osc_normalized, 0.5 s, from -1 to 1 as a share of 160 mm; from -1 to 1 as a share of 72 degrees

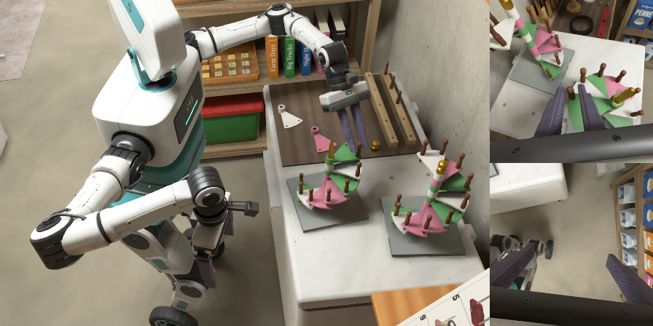R 338 -380 254, 0 0 -100, 0 -100 0, 128. L 605 56 222, 39 -48 -79, -75 -66 2, 24. Base. Camera 603 -910 1248, -21 62 -76, 96 26 -6

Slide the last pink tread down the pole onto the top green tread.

[0.000, 0.000, 0.000, 0.000, 0.000, 0.000, -1.00, -0.106, 0.149, 0.190, 0.010, 0.008, -0.058, 0.56, 0.000, 0.000, 0.000]
